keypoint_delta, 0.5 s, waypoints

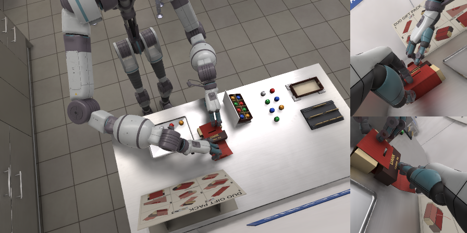R 71 1191 295, 20 93 -31, 98 -16 13, 0, tips 87 112 104, 33 100 129, 7 105 137. L 128 1171 485, 12 88 -46, -21 48 85, 20, tips 21 -38 153, 30 -77 154, 5 -79 154. Camera 1218, -5 91 40, 100 6 0

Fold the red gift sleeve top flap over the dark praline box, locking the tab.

R609481473455513570455518553t496506495i500501500m500500500 L502507498501493488494509516t500495499i500502500m500503500
